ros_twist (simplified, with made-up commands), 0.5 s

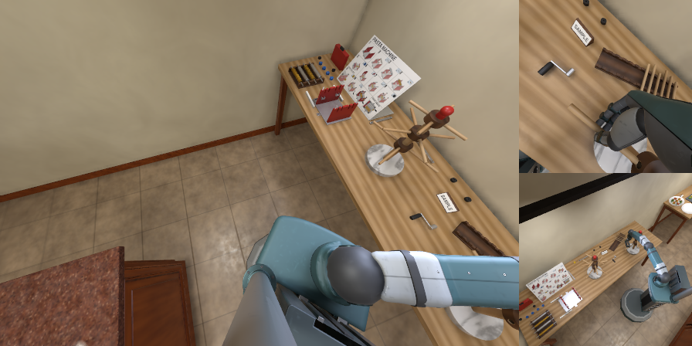R 321 -555 1013, -42 50 -75, 51 -55 -66, 6, tips 14 36 124, 24 57 125, 6 58 126. Base. Camera -5 200 1737, 38 19 -90, 45 -89 0

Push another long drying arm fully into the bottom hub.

twist: {linear: {x: -0.004, y: -0.006, z: 0.009}, angular: {x: 0.00, y: 0.00, z: -0.03}}
gripper: {position: 0.000}
thumb: {thumb_x: 0.002, thumb_y: 0.000, thumb_z: 0.000}
index: {index_x: 0.000, index_y: 0.000, index_z: 0.000}
middle: {middle_x: 0.000, middle_y: 0.000, middle_z: 0.000}
cmd_vel: {linear: {x: 0.000, y: 0.000}, angular: {z: 0.000}}
